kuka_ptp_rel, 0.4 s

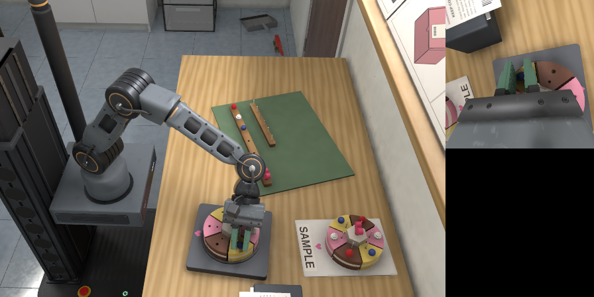R joints 23 25 92 -51 61 -79, 486 -316 83, -10 -70 -71, -99 14 0, 17. Torso joints 283. Base. Camera 467 -886 1002, -3 70 -72, 100 4 0

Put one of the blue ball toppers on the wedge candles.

PTP_REL {A1 -0.01, A2 -0.12, A3 -0.09, A4 0.07, A5 0.13, A6 -0.14}
GRIP(31.8)
